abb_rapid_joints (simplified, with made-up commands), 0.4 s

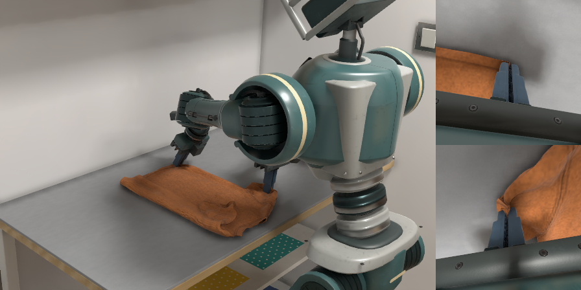R joints 85 40 -118 125 -116 64 -93, 328 -131 794, 6 6 -100, -7 100 5, 3. L joints 78 -12 -111 40 65 -57 -109, 631 -48 797, 50 7 -86, 8 -100 -4, 3. Torso joints 380. Base. Camera -683 1073 1545, 66 -65 -37, -69 -72 4
T_ROB_R: MoveAbsJ [85.4,40.3,-118.4,124.7,-116.2,63.5,-92.5], v10, fine, tool0;
T_ROB_R: g_MoveTo 2.6;
T_ROB_L: MoveAbsJ [77.6,-11.6,-111.4,39.8,65.2,-57.0,-108.9], v10, fine, tool0;
T_ROB_L: g_MoveTo 2.7;
Set_torso [380.4];
Set_base [0.0,0.0,0.0];

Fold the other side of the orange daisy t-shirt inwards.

T_ROB_R: MoveAbsJ [89.6,38.8,-117.8,126.5,-112.0,66.1,-91.2], v80, fine, tool0;
T_ROB_R: g_MoveTo 0.4;
T_ROB_L: MoveAbsJ [79.6,-8.3,-110.4,45.6,65.0,-56.8,-106.3], v60, fine, tool0;
T_ROB_L: g_MoveTo 0.4;
Set_base [0.0,0.2,0.0];
